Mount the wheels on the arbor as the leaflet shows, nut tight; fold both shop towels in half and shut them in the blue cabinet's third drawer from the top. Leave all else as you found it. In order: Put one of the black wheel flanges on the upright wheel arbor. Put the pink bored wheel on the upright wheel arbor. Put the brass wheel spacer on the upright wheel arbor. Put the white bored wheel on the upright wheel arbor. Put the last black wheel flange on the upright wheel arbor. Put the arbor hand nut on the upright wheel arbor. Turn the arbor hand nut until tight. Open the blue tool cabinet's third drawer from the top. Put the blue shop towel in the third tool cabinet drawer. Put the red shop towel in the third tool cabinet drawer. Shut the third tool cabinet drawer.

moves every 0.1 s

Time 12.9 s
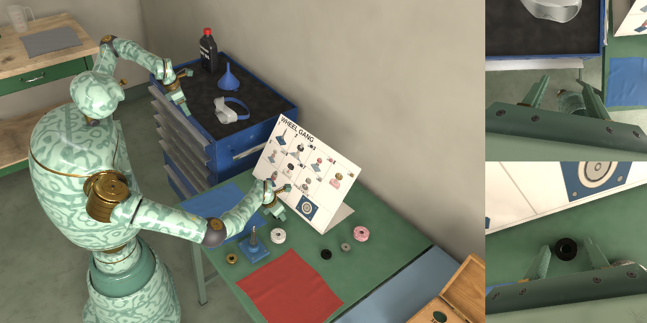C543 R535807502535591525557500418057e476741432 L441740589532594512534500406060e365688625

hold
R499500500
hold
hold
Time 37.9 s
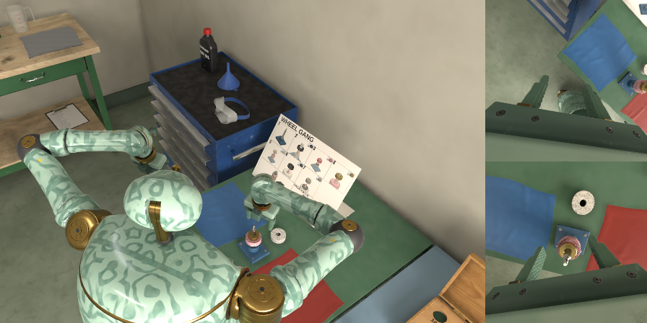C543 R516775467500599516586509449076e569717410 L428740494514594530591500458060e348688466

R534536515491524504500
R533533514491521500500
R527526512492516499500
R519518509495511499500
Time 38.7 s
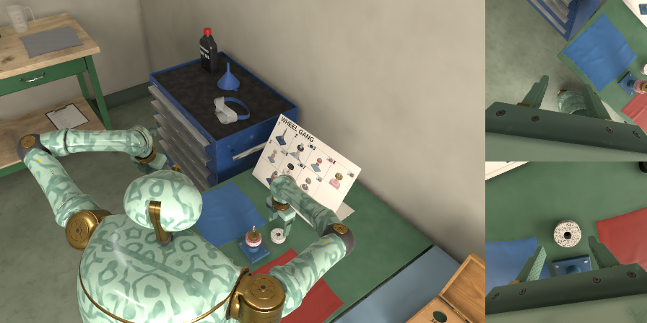C543 R534794476499600500557500418076e565724413 L428740494514594531591500458060e349688466

R502511499
R503521499500500499500
R502523499
R501521499
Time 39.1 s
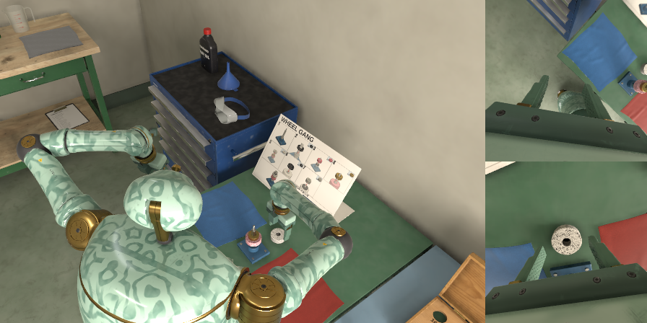C543 R534801476500600499557499418076e564728413 L428740494514594530591500458060e349688466

R500519499501500500500
R500515499
R500509499
hold
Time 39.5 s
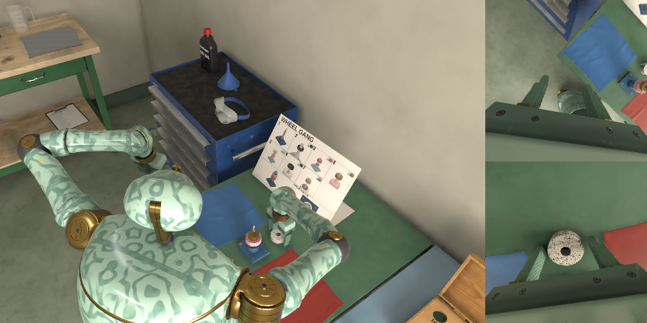C543 R535807475500600500557500418076e563732412 L428740494514594530591500458060e348688466

hold
R500499500500500500469
hold
hold
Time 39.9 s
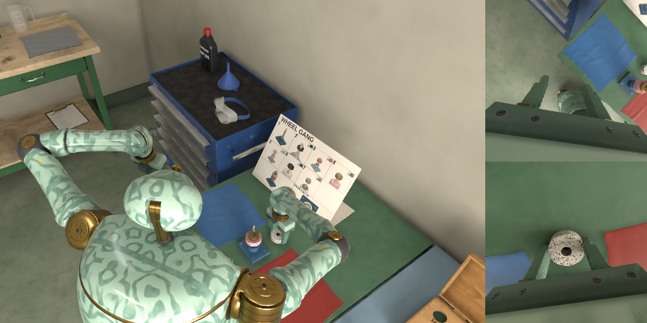C543 R535808475500600500557500418056e563732413 L428740494514594530591500458060e348688466

hold
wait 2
R500484499500499500500
R499467498500496500500
R497455494501486503500
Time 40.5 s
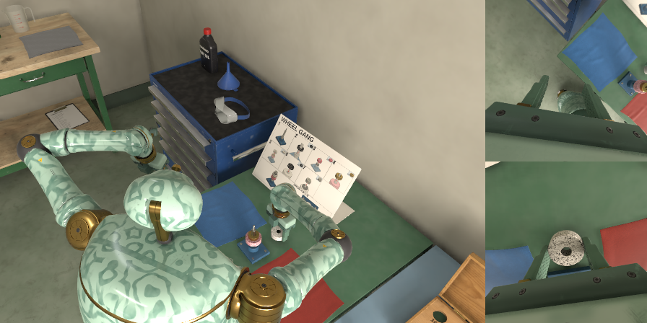C543 R534801475500600500559500419056e564729412 L428740495514594530591500458060e349688466

R494449488501475505500
R491447485502468506500
R487448484502465506500
R480452481502464503500
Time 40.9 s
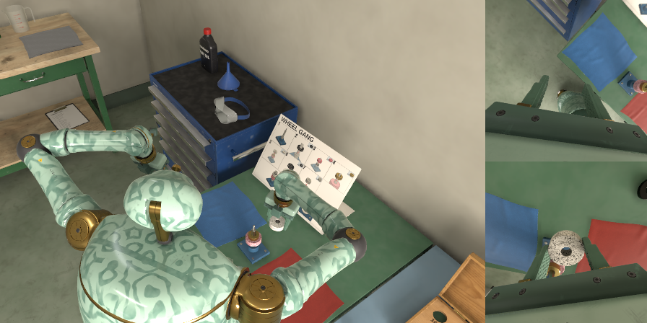C543 R531781470492600502585507447056e571720407 L428740494514594530591500458060e348688466

R474458477503463500500
R469472472502464496500e499482503
R466486469501467493500
R471496473500474493500
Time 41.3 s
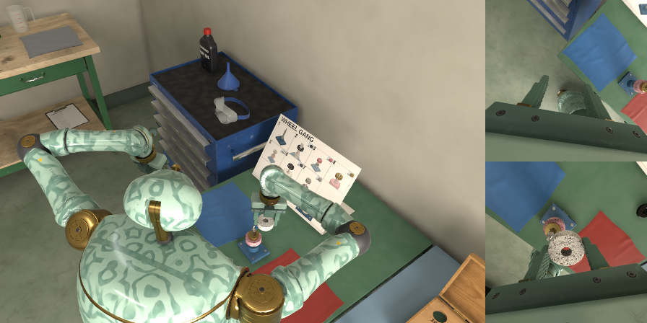C543 R518766458496600501600504505056e571713407 L428740494514594530591500458060e349687466

R479502481499482495500
R489502490499491498500
hold
hold
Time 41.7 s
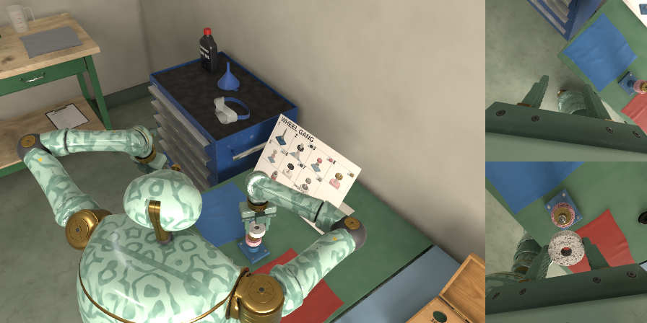C543 R512767453500600500598500521056e569712410 L428740494514594530591500458060e349688466

R500500499
R499500501
R497501510
R496503519
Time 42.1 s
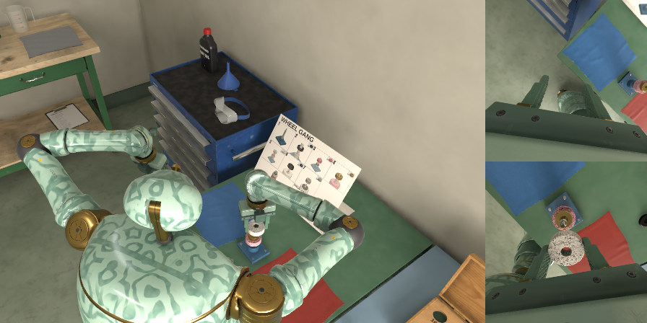C543 R512767455500600500598500521056e568713411 L428740494514594531591500458060e349688466

R495504520
R496504517
R498508509
R499514502
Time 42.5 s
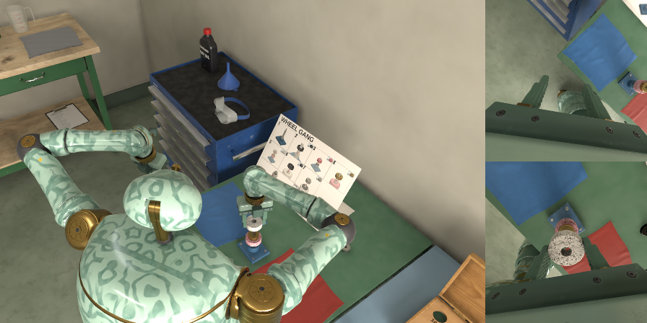C543 R510771462500600500598500521056e564715415 L428740494514594531591500458060e349688466

R500517500
R500517500
R500518499
R500518499
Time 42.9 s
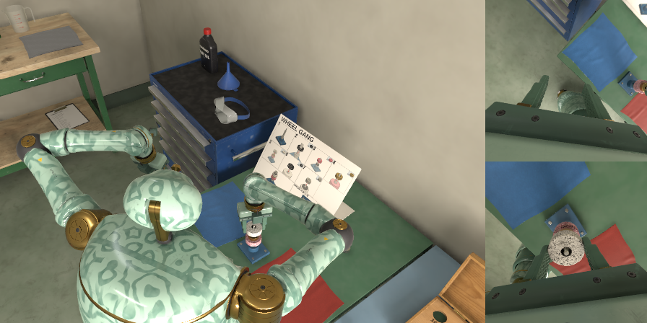C543 R510780462500600500598500521056e564721415 L428740494514594530591500458060e349688466

R500517499
R500515500500500500516
R499509500
hold
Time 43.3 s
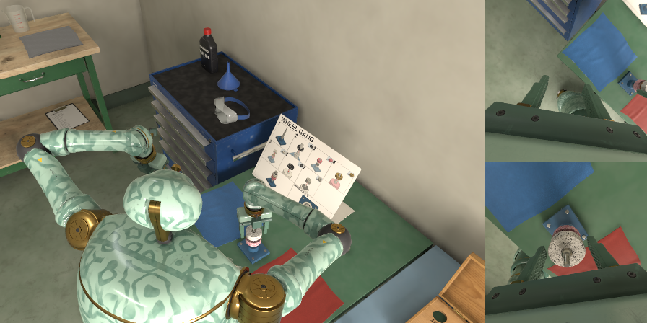C543 R510785462500600500598500521072e563725414 L428740494514594530591500458060e349688466

R500499499
hold
hold
hold
R501486498
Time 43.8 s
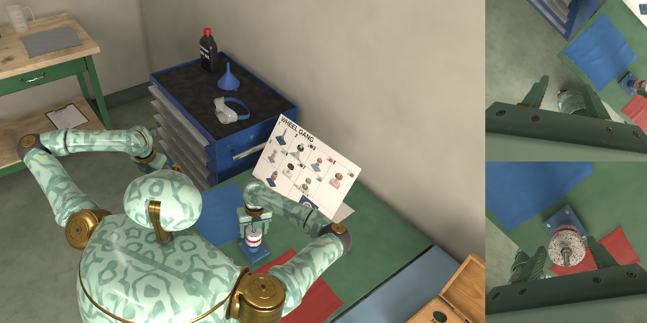C543 R510785462500600500598500521072e563725414 L428740494514594530591500458060e349688466

R502472495
R505462493500501500500
R510459492501504500486
R526470494502513499500
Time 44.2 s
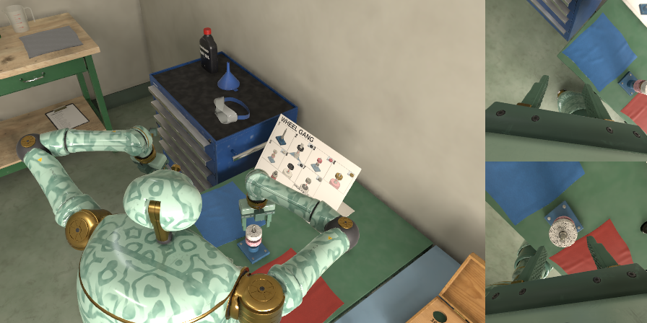C543 R512772460500600501598500520071e567715412 L428740494514594530591500458060e349688466

R541486496503522498500
R549500498505527498500
R549510499506527497500
R548517500506527496500
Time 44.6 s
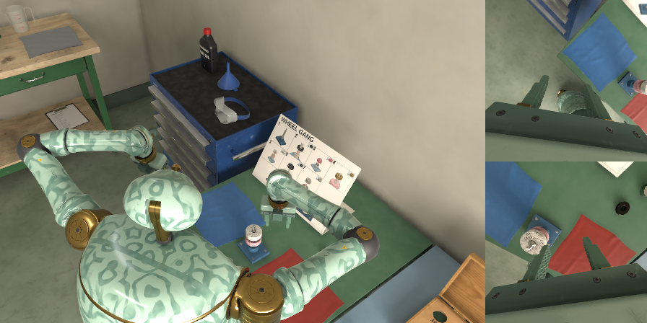C543 R532768458505600508598497481058e576712400 L428740494514594530591500458060e348688466

R546521500506527496500
R545524500507526495500
R545526500507526494500
R545526499508525494500
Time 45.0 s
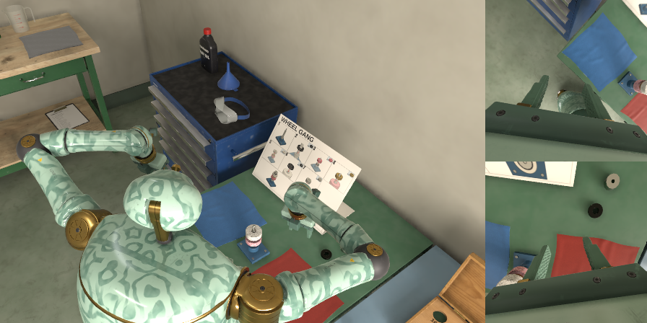C543 R553779459516598513582494443058e581717391 L428740494514594530591500458060e348688466

R544525499509524493500
R544523498510523493500
R541521497510522493500
R533516497508517494500
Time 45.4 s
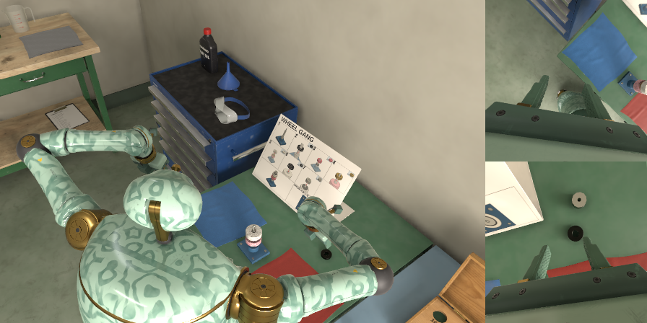C543 R570788458530594518559496419058e583722384 L428740494514594530591500458060e348688466

R523510498506511496500
R512504500504506498500
R503501500
R500500500500500499500
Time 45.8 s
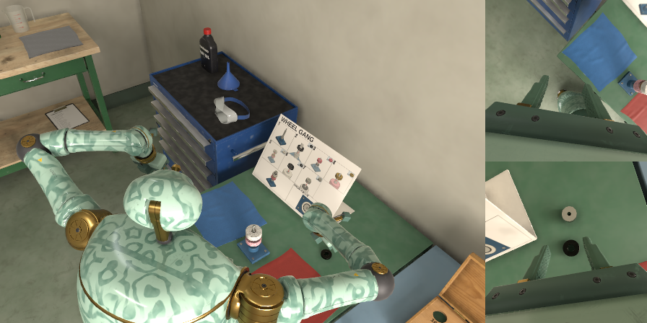C543 R579792457537591520546501411058e583724382 L428740494514594530591500458060e349688466

hold
R499501499
R498510498
R498521497
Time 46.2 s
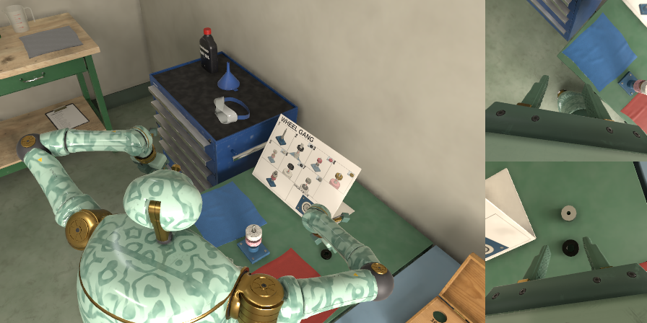C543 R578793457538591520546500411058e583725382 L428740494514594530591500458060e349688466

R499525497
R499524497
R499521498
R499516499
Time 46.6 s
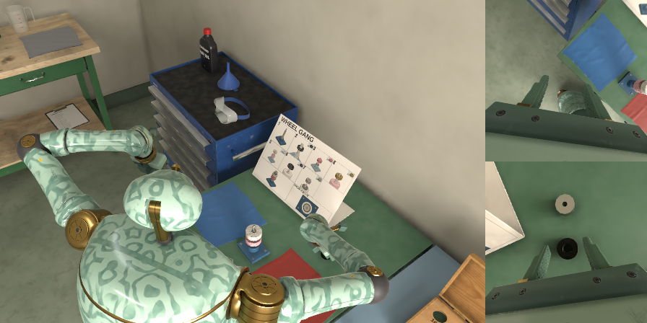C543 R578805456538591519546500411058e581730383 L428740494514594530591500458060e349688466

R499509499
hold
hold
R500500499500500500469
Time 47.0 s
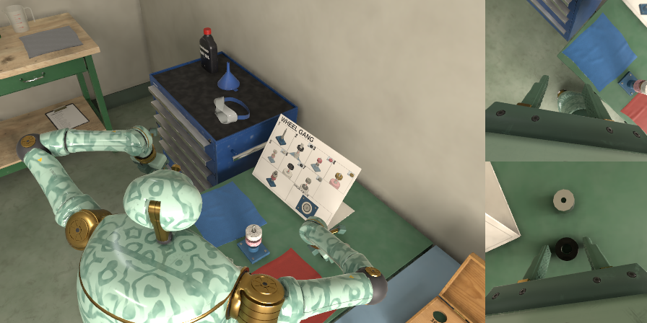C543 R578807456538591520546500411058e581731383 L428740494514594531591500458060e349688466

hold
R499500501500500500500
hold
hold
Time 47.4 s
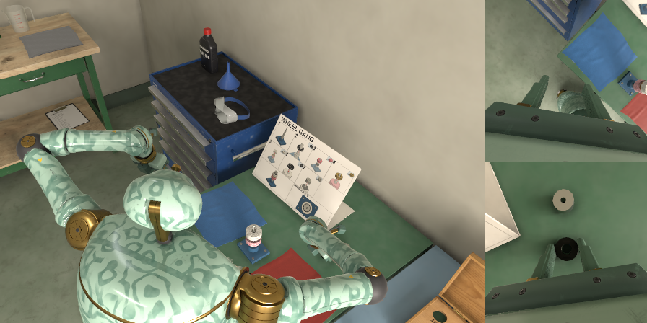C543 R578807456538591519546499411039e581731383 L428740494514594530591500458060e349688466

hold
R498487500500499500500
R494474500499495501500
R480470500497484503500
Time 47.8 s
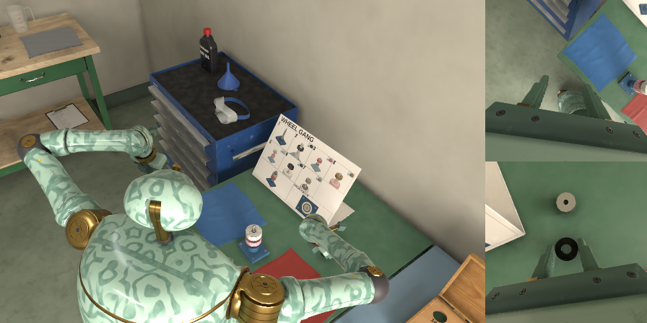C543 R576802456537591520549499413039e582729382 L428740495514594530591500458060e349688466

R465473500494473504500
R458474500494468504500
R456475500495466504500
R455476500497465504500
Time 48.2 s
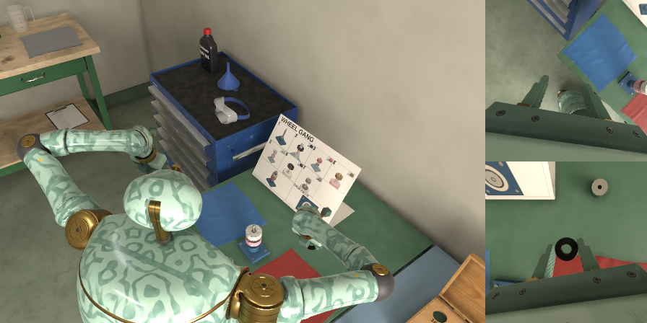C543 R559791456521594526583497444039e583724381 L428740494514594530591500458060e349688466

R455475500498465504500
R455475500500465503500
R455475500501465503500e500491506
R455475499503465502500e499491508
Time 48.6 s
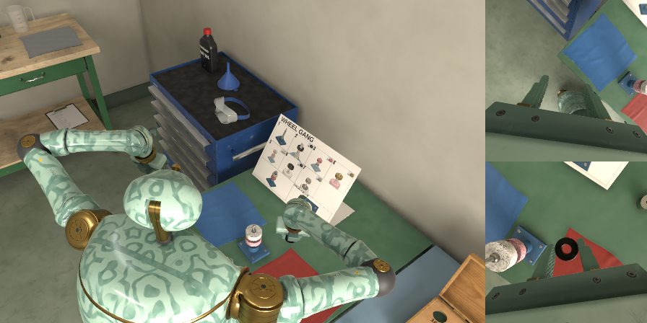C543 R540780456501595530600501494039e583720383 L428740494514594530591500458060e349688466

R455475500505465502500
R457475500506467502500
R460477499507470502500
R468482499506476501500
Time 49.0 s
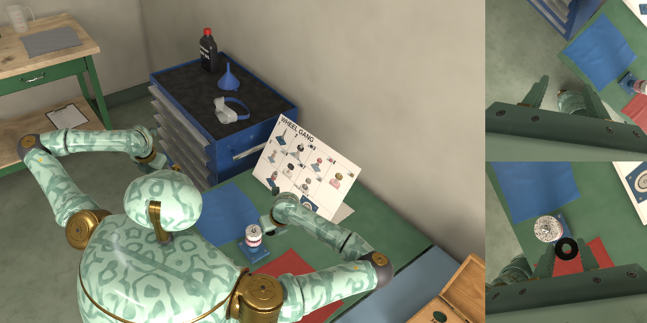C543 R521769456482592534590501543039e582718387 L428740494514594530591500458060e349688466

R477487500505483501500
R488493500503491501500
hold
R500499499
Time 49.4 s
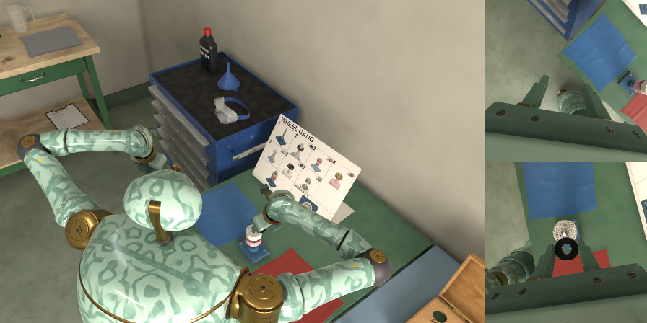C543 R515766456476590535582500557039e582719389 L428740494514594530591500458060e349688466

hold
R499500501
R494502508
R488504514
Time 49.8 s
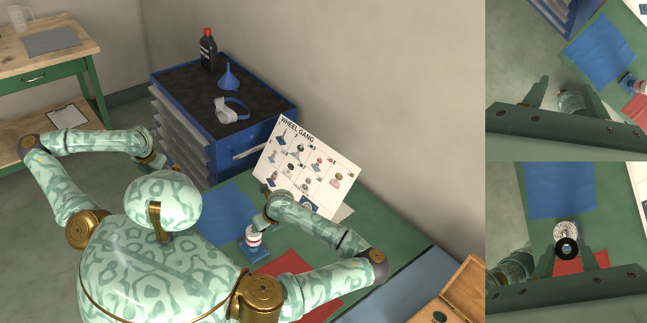C543 R514767457476590535582500557039e581719391 L428740494514594531591500458060e349688466

R487504515
R489504513500500500500
R494508507
R499514501
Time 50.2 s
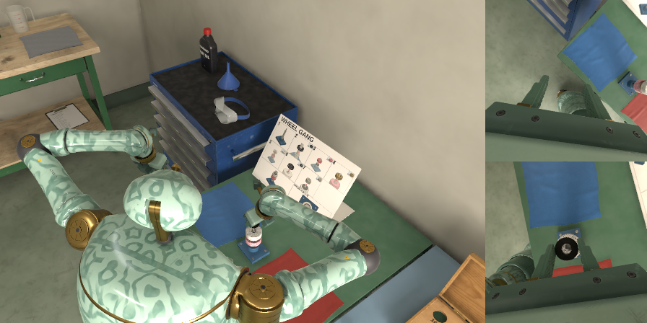C543 R509770463476591534582500557039e577721397 L428740494514594530591500458060e349688466

R500516499
R500516499
R500515500
R500514500500500500515
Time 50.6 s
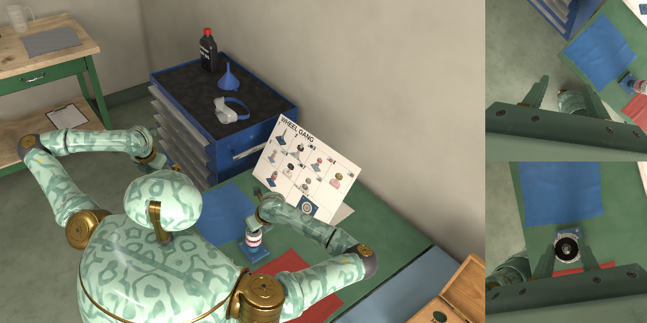C543 R509777463476591535582500557039e577726397 L428740494514594530591500458060e349688466

R500508500
hold
hold
hold
hold
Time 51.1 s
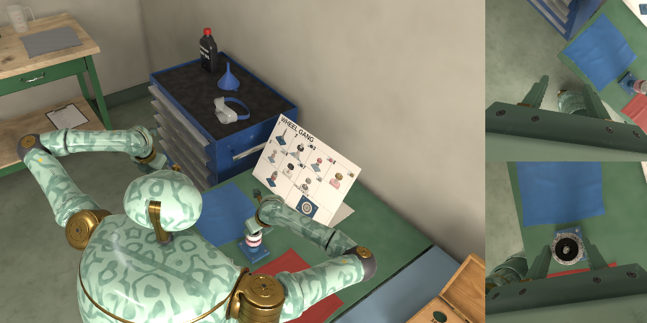C543 R509779463476591535582500557054e576727396 L428740494514594530591500458060e349688466

R502485496
R507471494499502500500
R522471494495509503500
R537479496491518505497
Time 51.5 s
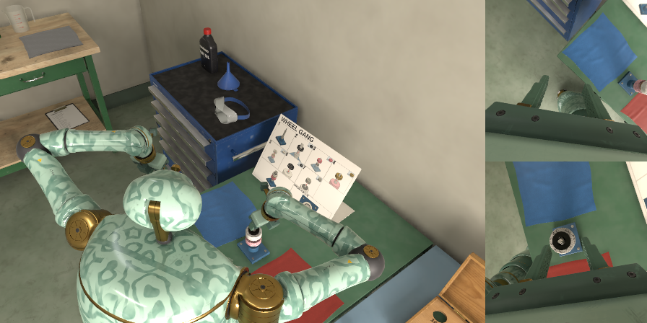C543 R516769461477592533587505549054e579721393 L428740494514594530591500458060e349688466

R547493499488526506500
R553506501486530507500
R554513502485532506500
R553516501486533504500
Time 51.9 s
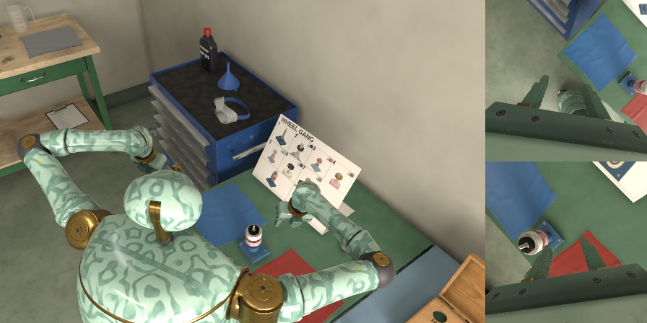C543 R539772461481596523598519501051e583717386 L428740494514594530591500458060e348688466

R552518501487534503500
R553519500487535502500
R552520500488534501500
R552521501490535500500e499498504
